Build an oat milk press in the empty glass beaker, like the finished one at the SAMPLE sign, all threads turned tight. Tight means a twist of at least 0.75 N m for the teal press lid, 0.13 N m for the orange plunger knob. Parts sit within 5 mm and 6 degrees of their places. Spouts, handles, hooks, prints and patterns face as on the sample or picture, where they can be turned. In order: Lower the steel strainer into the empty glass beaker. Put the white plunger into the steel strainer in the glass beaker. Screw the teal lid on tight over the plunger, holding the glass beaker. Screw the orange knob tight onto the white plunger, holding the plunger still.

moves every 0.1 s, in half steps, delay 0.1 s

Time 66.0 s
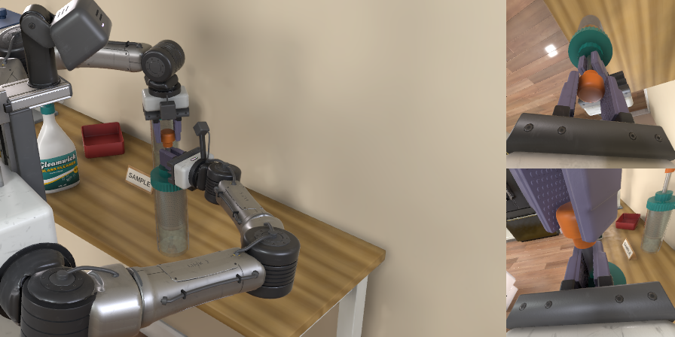C530 R451702608426500567567500574011e508693498 L454691605500600501600500501032e375651626

L500502500498626500500
L500502500500626500500
L500502500500626500500e500514504
L498502500500626500500
L498502500500626500500
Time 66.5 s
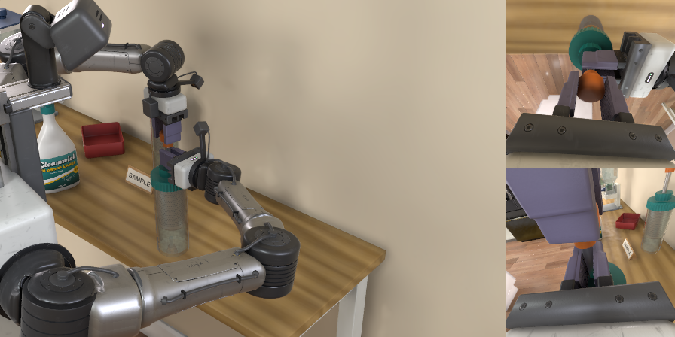C530 R451702608426500568568500574011e508694498 L454691605500600500554500416032e375654626

L500502500500626500500
L500502500500626502500e502512502
L500502502500626502500
L500502502500626502500
L500502500500626500500e500510502
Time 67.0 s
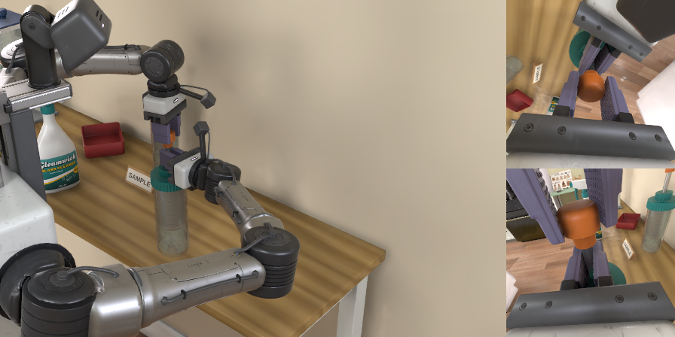C530 R451702608426500568568500574011e508694498 L454691606500600500448500415032e376657627

L500502500500626500500
L500502500500626502500
L500502500500626502500e506510501
L500502500500626500500
L500502500500626500500
